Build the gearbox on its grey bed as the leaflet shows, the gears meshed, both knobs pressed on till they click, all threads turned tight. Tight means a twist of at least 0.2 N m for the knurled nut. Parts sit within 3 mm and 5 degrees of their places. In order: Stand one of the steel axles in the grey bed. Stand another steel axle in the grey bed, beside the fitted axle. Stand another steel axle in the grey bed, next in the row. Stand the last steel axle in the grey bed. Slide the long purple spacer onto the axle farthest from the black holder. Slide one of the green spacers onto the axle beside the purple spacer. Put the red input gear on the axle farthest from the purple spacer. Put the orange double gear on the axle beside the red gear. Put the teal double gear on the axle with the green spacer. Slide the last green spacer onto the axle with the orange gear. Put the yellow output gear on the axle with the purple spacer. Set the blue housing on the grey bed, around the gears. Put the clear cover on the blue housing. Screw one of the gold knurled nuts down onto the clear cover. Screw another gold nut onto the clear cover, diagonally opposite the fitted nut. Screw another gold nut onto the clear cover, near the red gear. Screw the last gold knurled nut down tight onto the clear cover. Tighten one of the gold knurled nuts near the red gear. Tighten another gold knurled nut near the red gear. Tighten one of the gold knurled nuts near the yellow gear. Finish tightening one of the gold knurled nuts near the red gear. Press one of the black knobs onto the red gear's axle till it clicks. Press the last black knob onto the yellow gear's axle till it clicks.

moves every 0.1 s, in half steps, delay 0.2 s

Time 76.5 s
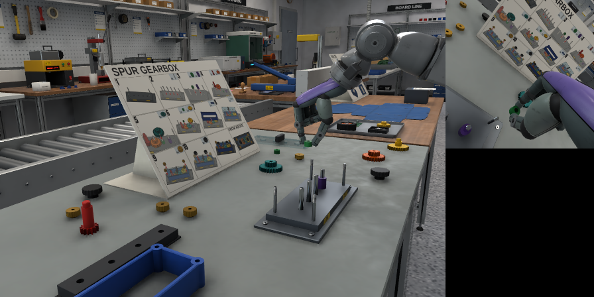C514 R545545439500600501417499555000t515537622i516563622m507532570r492529565l483531557e593503420

R496520431
R497522456
R499514480
hold
hold
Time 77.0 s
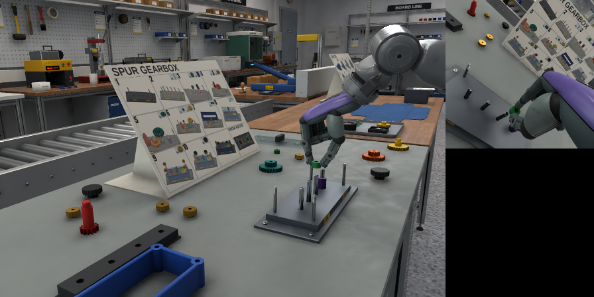C514 R543550418500600501416499555000t515537622i516563622m507532570r492529565l483531557e593508403

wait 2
R503498500
R504500501497500500500
R504504501496500502500
R504508501497500503500
R503508503
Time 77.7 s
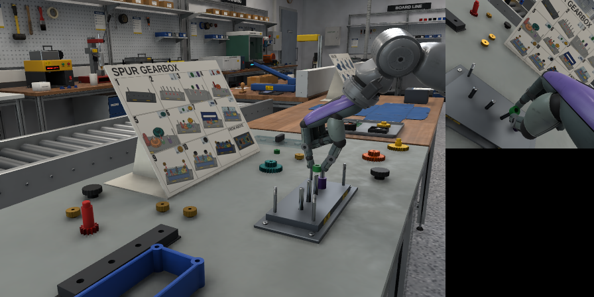C514 R543551417499600499416500554000t515537622i516563622m507532570r492529565l483531557e593508402

R501506501
R501504501
R503502500
R501502501
R501506501
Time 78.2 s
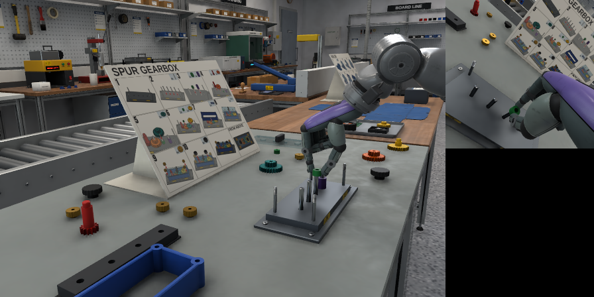C514 R544553417498600499416499554000t515537622i516563622m507532570r492529565l483531557e594510403

R501508501
R503510500
R503510500
R501510501
R501510501
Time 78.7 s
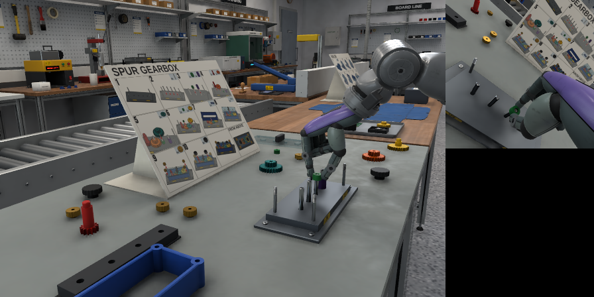C514 R544555417498600499416499554000t515537622i516563622m507532570r492529565l483531557e594512403

R501510501
R501510501
R501508501
R503508500
R503510500
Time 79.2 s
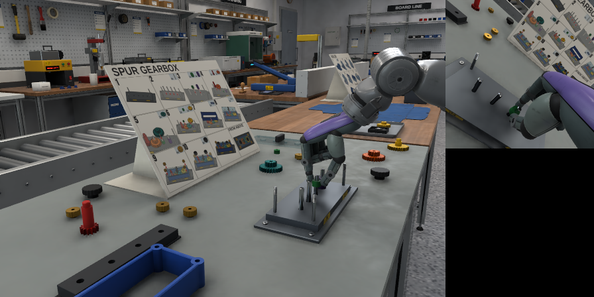C514 R544558417498600499416499554000t515537622i516563622m507532570r492529565l483531557e594514403

R501510501
R501510501
R503510500
R503506500
R501504501
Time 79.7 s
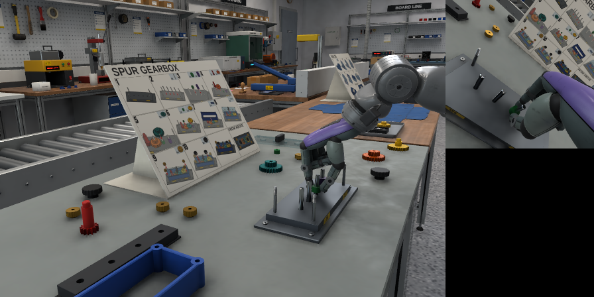C514 R544561417498600499416499554000t515537622i516563622m507532570r492529565l483531557e594517403

hold
hold
hold
R501498499500498500500t500505498i501494499
R501498499500496500500t501500500i500499500r500500501
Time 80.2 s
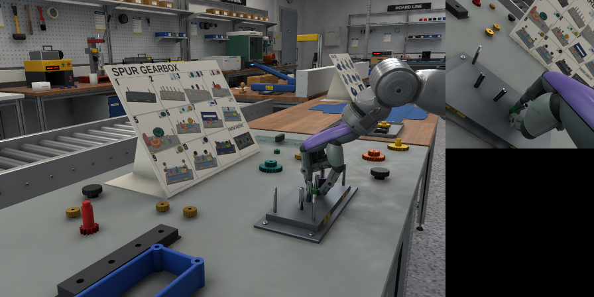C514 R544562417498600499416499554000t516537622i516563622m507532570r492529565l483531557e594518403

Rt500499500i500501500r500500501
Rt500499500r500500499
Rt500499500i500501500r500500499
Rt500499500
Rt500497500i500503500
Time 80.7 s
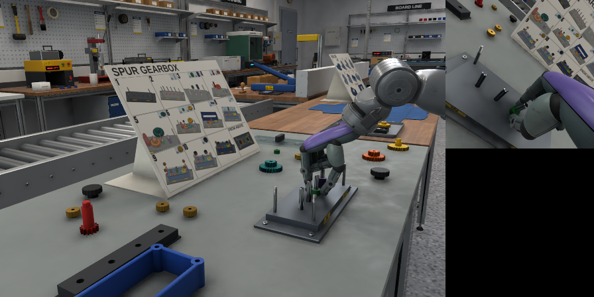C514 R544562417498600499415499553000t516535622i515565622m507532570r492529565l483531557e594518403

hold
Rt500497500m500500502r500500501l500500501
Rt500494500i500503500m500502506r499501505l499500502
Rt500494500m500501506r499501505l499501507
R501488501m500503511l500500508
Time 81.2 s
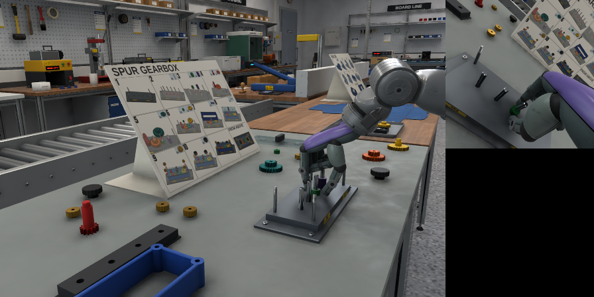C514 R544562417498600499415499553003t515532622i516568622m507532571r492529566l483531557e594518403

R501468501i499500500m500502507r500502508l500501509
R501450501t500499500i500499500m500502506r500501503l500500505
R503438500i500498500m499501503r500501503l500500504
R503438500m499501503r500501503l500501502
R501452501m500501503l500501502
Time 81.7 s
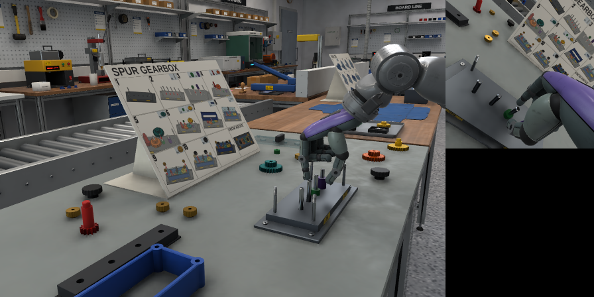C514 R544555417498600499415499553011t515527622i515570623m507535583r492531575l482531567e594513403

R501470501l500501502
Rm500501502l500501502
hold
R501498501
Rl500500501
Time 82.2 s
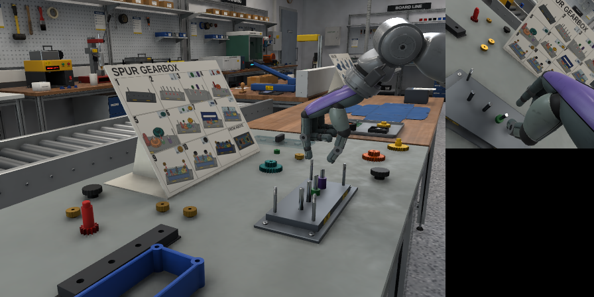C514 R544546417498600499415499553011t515527622i515569623m506536586r492532578l482532570e594505403

hold
hold
R501500501
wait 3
B499501500
B497507500
B494515500
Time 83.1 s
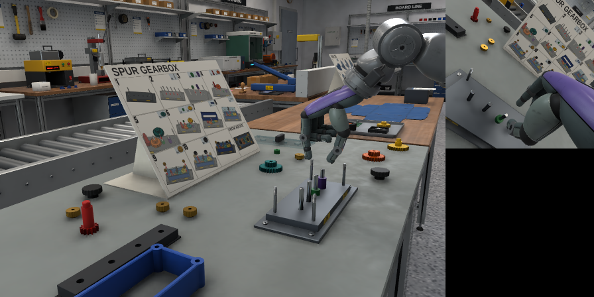C514 R544546417498600499415499553011t515527622i515569623m506537587r492532578l482532571e594505404

B490523500
B486530500
R501498499 B483537500
B481543500
B478548500
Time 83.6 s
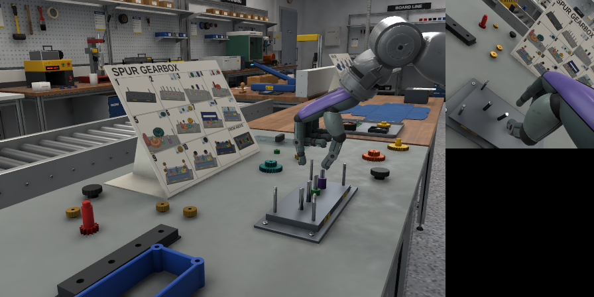C514 R538546407498600499415499553011t515527622i515569623m506537587r492532578l482532571e589505395

B476552500
B475554500
B475556500
B475556500
B476554500
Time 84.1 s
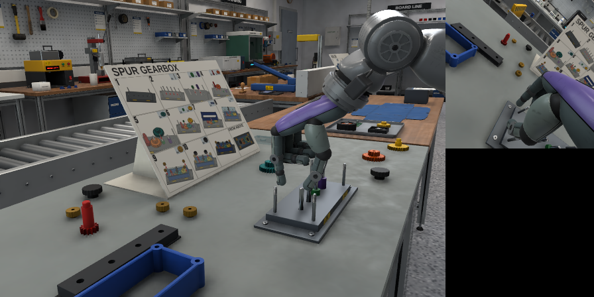C514 R523546380498600499415499553011t515527622i516569623m506537587r492532578l482532571e575505369

B477551500
B478547500
B481542500
B484536500
B487530500
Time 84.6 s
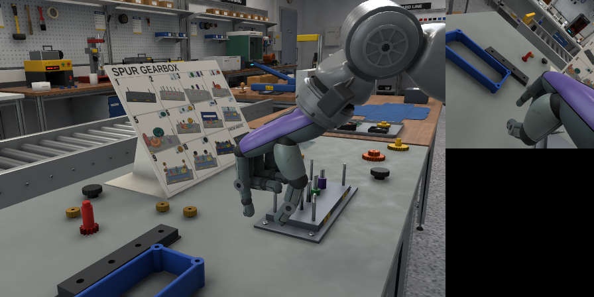C514 R509546354499600499415499553011t515527622i516569623m506537587r492532578l482532571e560505342

B490522500
B494514500
hold
hold
hold
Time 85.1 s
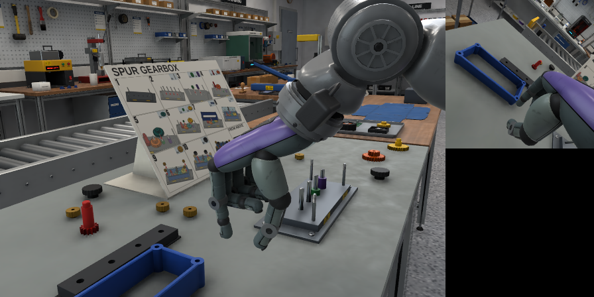C514 R503546342498600499415499553011t515527622i516569623m506537587r492532578l482532571e553505329

hold
hold
hold
hold
R485482516t500503499m500499499r500499499
R464466532t500498500i500503500m500499500r500500499
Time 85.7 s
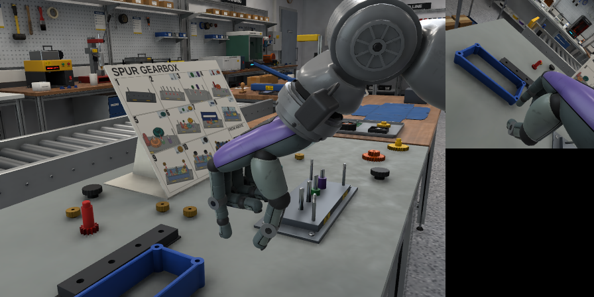C514 R503546342498600499415499553011t515527622i516569623m506537587r492532578l482532571e553505328

R441466551t500501500i500502500
R426476565t500504499i500497500m500499498r500499497l501500498
R417484573t501510498i501491499m500498496r500499496l501499496
R417490573503502500500t501510497i501490498m500498496r500499496l502499496
R416496572t499494501i499504500m500501502r499500502l500501502
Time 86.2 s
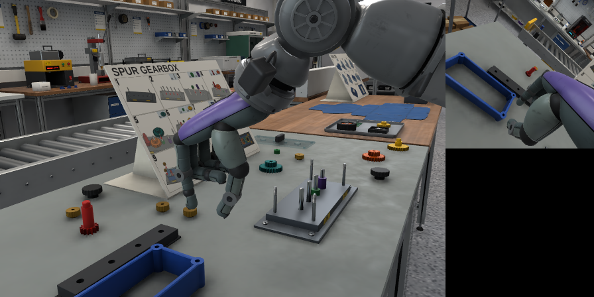C514 R491540352499600498415500553010t515528621i516570623m506536586r492531578l482532570e540499337

R415500573i499507501m500501503l500501502
R416504575
R416508575t500496501m500501501l500500502
R416512572501502501500m500501501
R417516570
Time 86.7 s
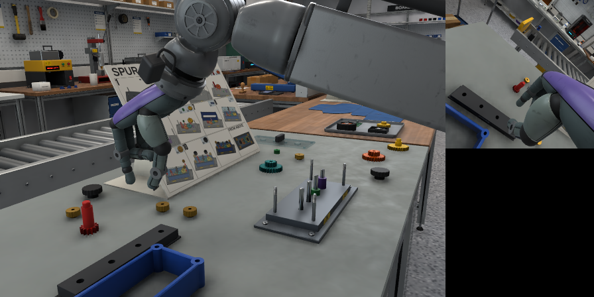C514 R468540372500600499416500554011t515526621i515569623m506535586r491531578l482532569e517497354

R424524566
R431532562501500501500
R452536543
R475532523
R492518509
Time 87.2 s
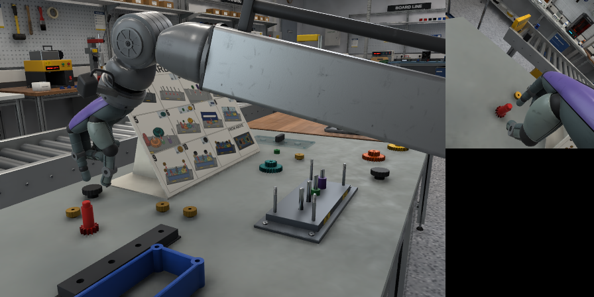C514 R446546390500600499416501554013t515525622i515570623m506536587r491531579l482532570e494501371

hold
R503498500
hold
hold
hold
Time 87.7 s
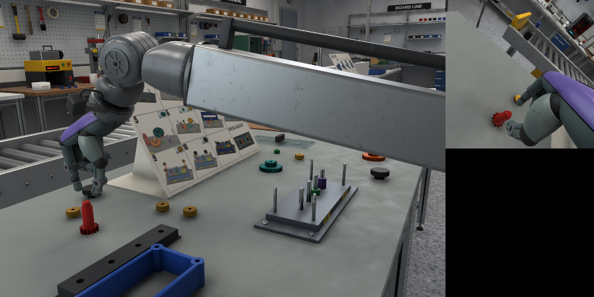C514 R442551394500600500416500554013t515525622i515570623m506536587r491531579l482532570e491505373

hold
R503496497
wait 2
R503496500
hold
R503506500
R501526499
R500538497
R501538499
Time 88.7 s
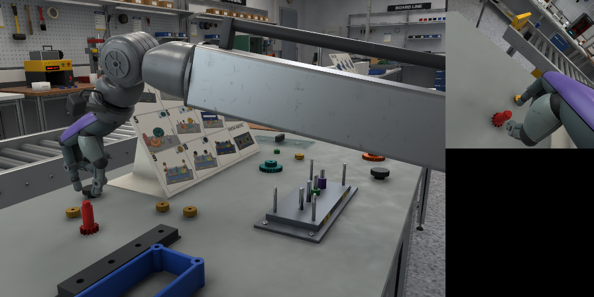C514 R442551393500600500416500554013t515525622i515570623m506536587r491531579l482532570e491506373

R503530500t500504500
R503514500t500505500i500498500
R503504500t500505500
Rt500505500
Rt500504500i500498500
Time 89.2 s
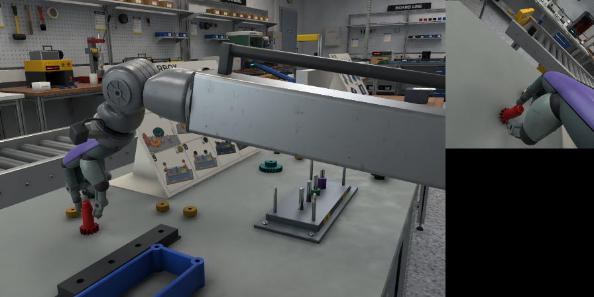C514 R442560393500600500416500554010t515528622i515569623m506536587r491531579l482532570e491513373

Rt500504500i500498500
Rt500504500i500497500
Rt500504500i500497500
Rt500504500i500496499
Rt500500499i500499500
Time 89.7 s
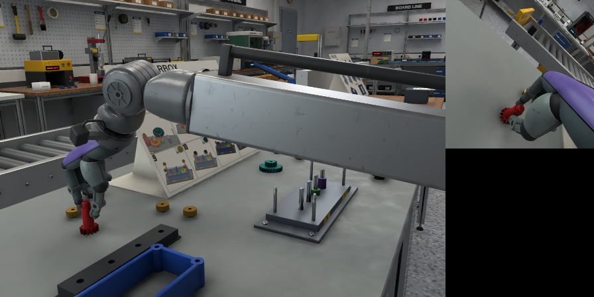C514 R442560393500600500416500554002t515534622i515566623m506536587r491531579l482532570e491514373

Rt501504498i501495499m500500499r500500498
Rt501509496i501490498m500498496r501499496l501500497
Rt501511496i502488498l502499496
R501494499m500498496r500499496
R501486499m500498496r500499496l502499496
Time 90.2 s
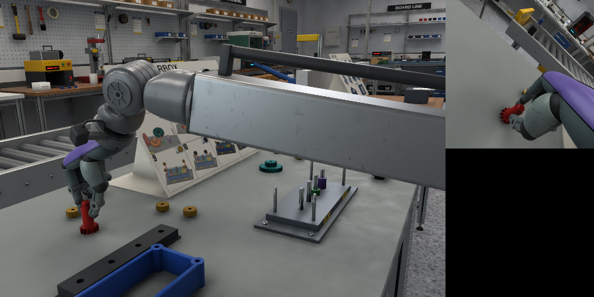C514 R442560393500600500416500554000t515536621i516564622m506535585r491531577l482532568e491514373

R513466501t501512496i501489497m500498496r500499496l501499496
R535442503m500499496r500499496l501499496
R564432505m500499496r500499496l501499496
R587440507m500499496r500499496
R601450507m500499496r500499496l500500498
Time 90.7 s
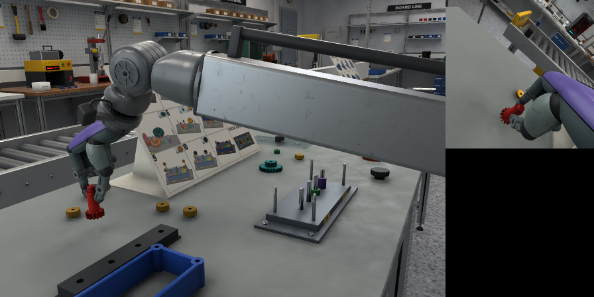C514 R446552393500600500416500554000t515536621i516563622m506533579r492529572l484530562e494508373

R608462508m500499496r500499496l500501499
R612470509
R613474508m500500497r500500496l500501499
R613478508
R613482508
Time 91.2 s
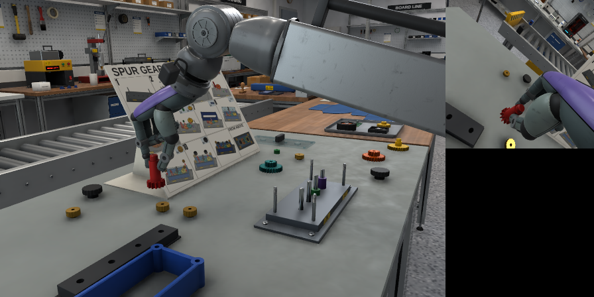C514 R474541396499600500416499554000t515536621i516563622m507532574r492528568l484530558e519499374

R614486511m500501497r500500497l500501499
R615488509
R615494509
R616498511
R612504509
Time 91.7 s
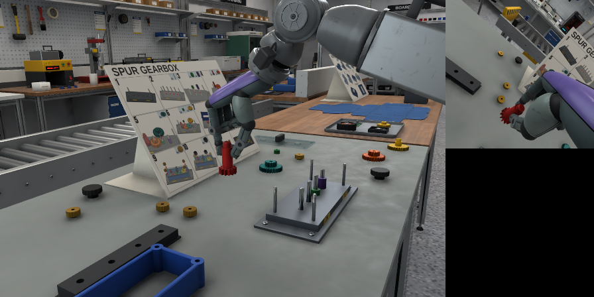C514 R504537398499600500416499554000t515536621i516563622m507533570r492528564l483531556e547496374

R605512508
R589520507
R561526505
R533522503
R514512502
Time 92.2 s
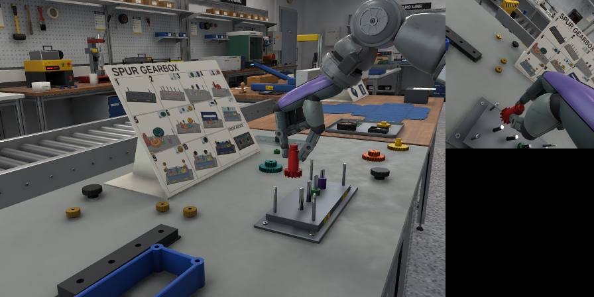C514 R530541400499600500416499554000t515536621i516563622m507533570r492528564l483531556e573500374

hold
hold
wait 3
R501500501
hold
hold
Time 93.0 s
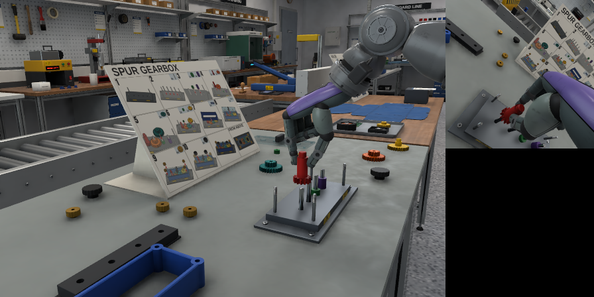C514 R532543400500600500416500554000t515536621i516563622m507533570r492528564l483531556e576502374

hold
R503500500
R504504501497500503500
R504508501
R503510500
R503508500
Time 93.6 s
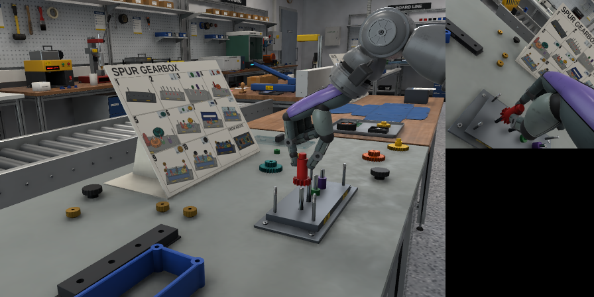C514 R532544401499600499416500554000t515536621i516563622m507533570r492528564l483531556e577503375

R503504500
R503502500
R500502500
R501504501
R503508500
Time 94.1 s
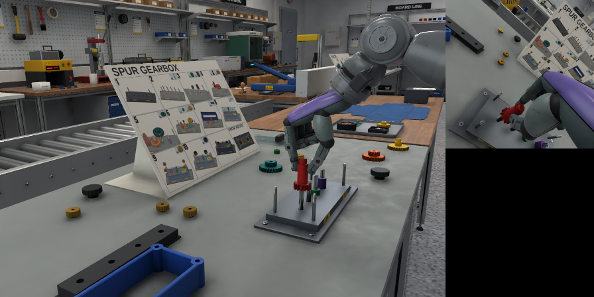C514 R533546400499600499416500554000t515536621i516563622m507533570r492528564l483531556e577505375

R503510500
R503510500
R503510500
R503510500
R501510501
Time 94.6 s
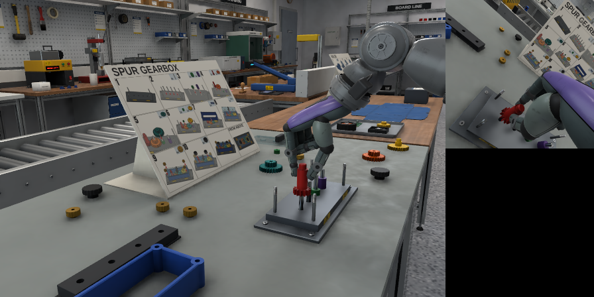C514 R533549400499600499416500554000t515536621i516563622m507533570r492528564l483531556e577507375

R501510501
R503508500
R503508500
R501510499
R501510499
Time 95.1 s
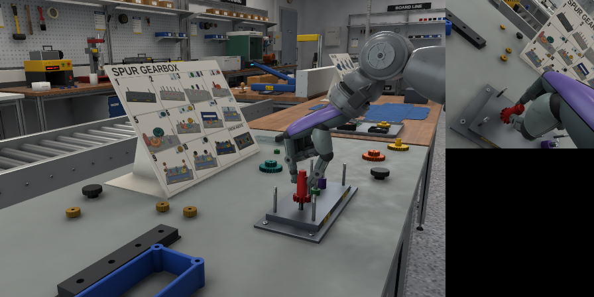C514 R533552400499600499416499554000t515536621i516563622m507533570r492528564l483531556e578510374

R503510500
R501510501t502511496r500501498
R501508501
R503504500
R503502500
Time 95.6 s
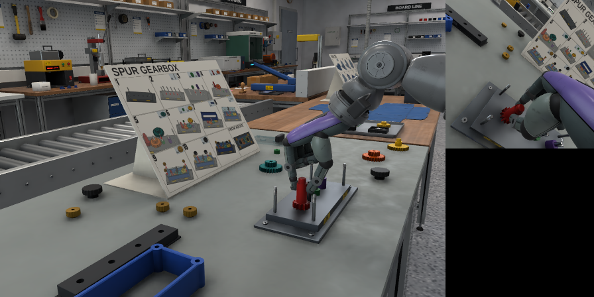C514 R532555400499600499416500554000t515536622i516563622m507533570r492528564l483531556e578512374

hold
hold
hold
R503498500501498501500t501506498i501494499
R503498500501496501500t500501500i500499500r500500501
Rt500499500i500501500r500500501
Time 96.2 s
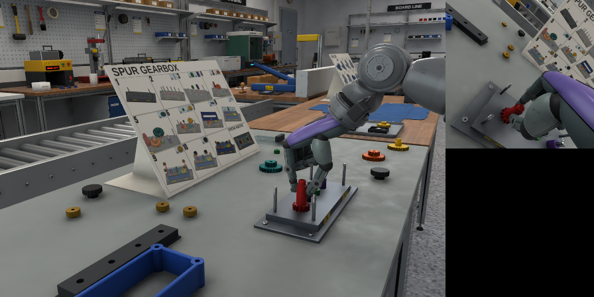C514 R533556400499600499416499554000t516536622i516563622m507533570r492529563l483531556e578513374

Rt500499500r500500499
Rt500499500i500501500r500500499
Rt500498500i500501500m500500501r499500500
Rt500495500i500504500r500500501
Rt500496500
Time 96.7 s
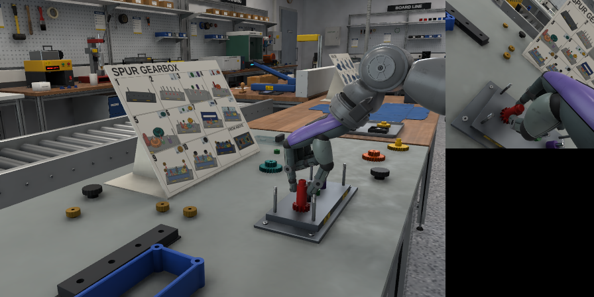C514 R533556400498600499415499553000t515534622i516565622m507533570r492529564l483531556e578513374

Rt500495500i500504500m500500503r500500503l500499504
R501494501t500495500i500503500m500502510r499501506l500499507
R501474501m500501506l500500506
R504454504t500495500i500504500m500502510r499503506l500501509
R518450519t500493500i500506500m500502507r500502505
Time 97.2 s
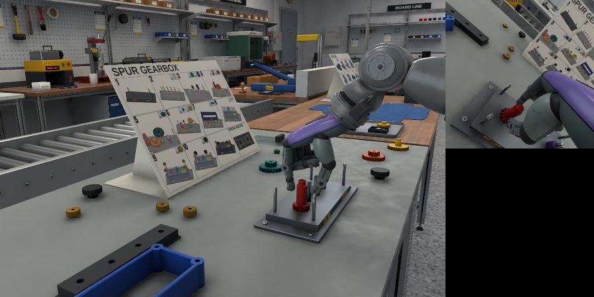C514 R533555401498600499415499553010t515527622i516570622m507533577r492529569l483530561e578513374

R532458539m499502507r500501503l500501505
R550468564i499502500r500500502
R562476580t500498500m500501502r500500502l500501502
R568484586l500501502
R569490587l500501502
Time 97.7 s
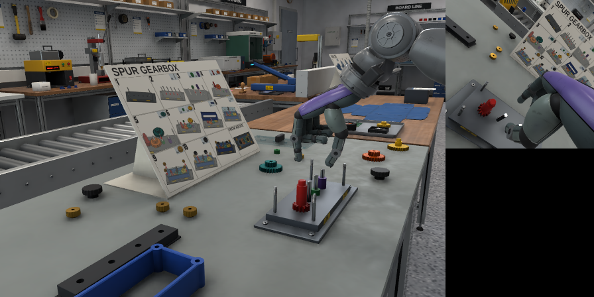C514 R540544411498600499415499553021t515520622i515576623m506536586r492531576l482532568e583504381

R569494587500502497500l500500502
R569496587
R568498586
R569500587
R569504587
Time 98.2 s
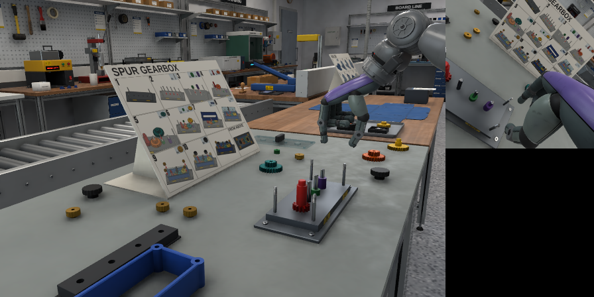C514 R559542434499600499415500553022t515519622i515576623m507536586r492531578l482532570e596501401

R568504586
R568506586501502499500
R568510586
R568512586
R568514586
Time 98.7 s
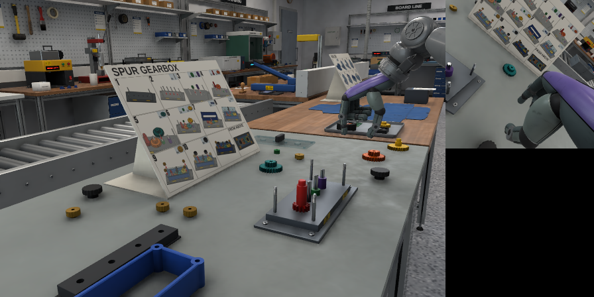C514 R577544457499600499416500554022t515519622i515576623m507536586r492531578l482532570e610502422

R568518586503502497500
R565522583
R560530576
R553536566
R535536544
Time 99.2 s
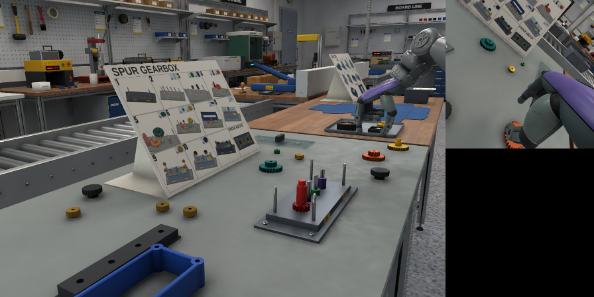C514 R594549481500600499416500554022t515519622i515576623m507536586r492531578l482532570e623505443

R519532523
R509518508
hold
hold
hold
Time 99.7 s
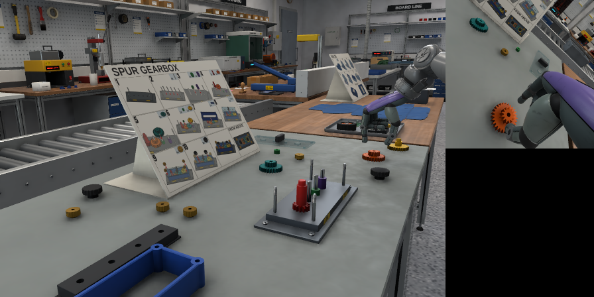C514 R601557489500600499416500554022t515519622i515576623m507536586r492531578l482532570e630512453

hold
hold
R500498497
hold
R499496499
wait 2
R500514500
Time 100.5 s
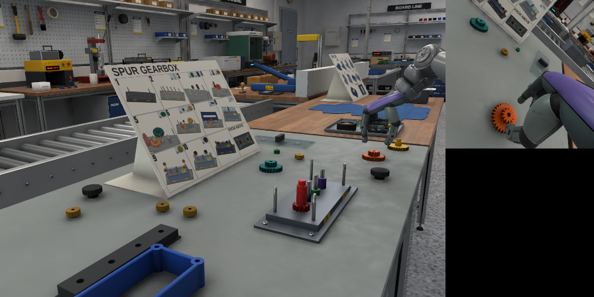C514 R601557489500600500416500554022t515519622i515576623m507536586r492531578l482532570e630512453

R500530500
R500532500
R500526500t500501500
R500518500t500505500i500496500
R501508499
